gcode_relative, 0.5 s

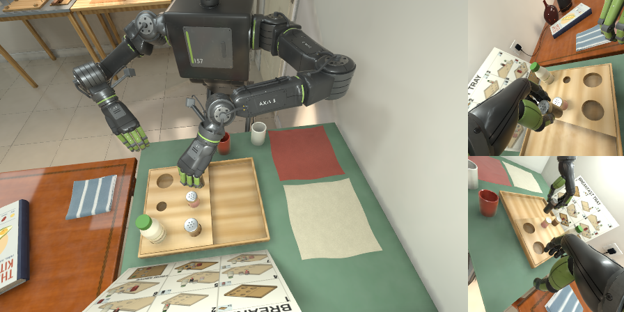R 402 -202 922, 0 0 -100, 65 76 -1, 62, tips 15 8 124, 21 86 126, 4 86 125, -12 86 122, -27 85 110. L 522 27 926, 0 0 -100, -79 61 0, 24, tips 15 -27 124, 21 -66 126, 4 -66 126, -12 -59 122, -28 -61 109. Base. Camera 818 195 1465, -57 -10 -82, -13 99 -3

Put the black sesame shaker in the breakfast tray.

T1 G91 G1 X0.0 Y-0.3 Z0.0
T2 G91 G1 X27.6 Y-63.2 Z-7.4 A-0.1 B-0.3 C-19.3 S9.6
